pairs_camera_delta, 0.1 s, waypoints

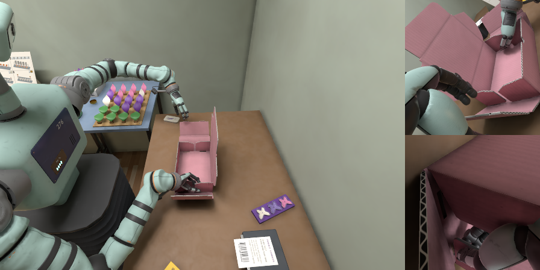R -15 220 794, 75 61 25, 19 -57 80, 0, tips 13 33 103, 19 43 104, 4 44 105. L -105 -96 946, 14 83 55, -59 -38 72, 53, tips 12 -6 104, 18 -72 105, 3 -72 105. Base. Camera 725, -1 -73 -68

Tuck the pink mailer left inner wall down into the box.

R: position x=+1 y=+7 z=+3 rotation rx=-0.3 ry=+1.6 rz=-2.1 thumb thumb_x=+2 thumb_y=+17 thumb_z=-7 index index_x=-2 index_y=-11 index_z=-5 middle middle_x=+0 middle_y=-5 middle_z=-2 | L: position x=+49 y=+12 z=+66 rotation rx=-9.3 ry=+8.5 rz=-14.6 grip=+1 thumb thumb_x=+0 thumb_y=+0 thumb_z=+0 index index_x=+0 index_y=+0 index_z=+0 middle middle_x=+0 middle_y=+0 middle_z=+0 | base forward=+0 left=+0 turn_left=+0.0
